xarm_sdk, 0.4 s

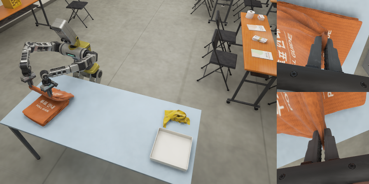R 567 -106 241, 14 -1 -99, 99 -10 14, 7. L 590 128 242, 14 -1 -99, 98 -10 14, 7. Base. Camera 1310 1242 1430, -64 -26 -72, -39 92 1
right.set_servo_cartesian([567.4, -105.8, 241.4, 172.1, -0.1, 84.4])
right.set_gripper_position(56)
left.set_servo_cartesian([590.1, 127.9, 241.8, 171.9, 0.0, 84.1])
left.set_gripper_position(55)
base.move(0.0, 0.0, 0.0)

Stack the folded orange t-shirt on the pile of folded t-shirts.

right.set_servo_cartesian([597.5, -109.1, 212.8, 166.8, 0.1, 84.4])
right.set_gripper_position(51)
left.set_servo_cartesian([620.4, 125.2, 213.5, 167.0, -0.3, 84.1])
left.set_gripper_position(52)
base.move(0.1, 0.0, 0.0)
